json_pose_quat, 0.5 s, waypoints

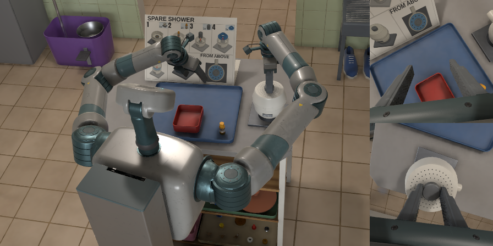R 746 -126 165, 0 0 -100, 93 37 0, 37. L 674 160 202, 47 -6 -88, -13 -99 0, 78. Base. Camera -765 -624 1537, 62 37 -70, 42 -90 -11
{"right": {"position": [0.746, -0.126, 0.165], "rotation": [0.000, -0.559, -0.829, 0.000], "gripper": 0.037}, "left": {"position": [0.674, 0.160, 0.202], "rotation": [0.016, 0.967, -0.064, 0.245], "gripper": 0.078}, "base": [0.000, 0.000, 0.000]}

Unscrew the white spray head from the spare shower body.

{"right": {"position": [0.745, -0.126, 0.166], "rotation": [0.001, 0.003, -1.000, 0.000], "gripper": 0.027}, "left": {"rotation": [0.016, 0.967, -0.065, 0.246]}}
